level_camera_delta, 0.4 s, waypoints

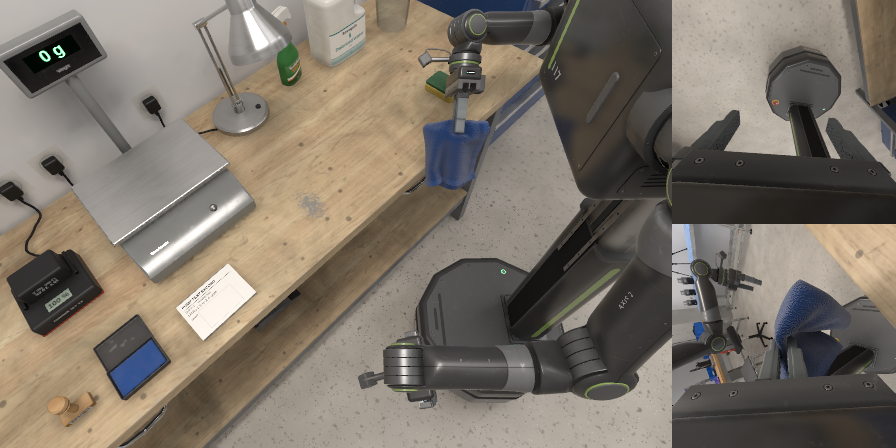R 222 682 649, -10 62 -77, -4 78 63, 8. L 117 891 174, 28 95 17, -14 -13 98, 110. Camera 1743, -7 85 51, 100 8 0

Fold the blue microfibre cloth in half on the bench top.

R520503468477527500497 L500500500
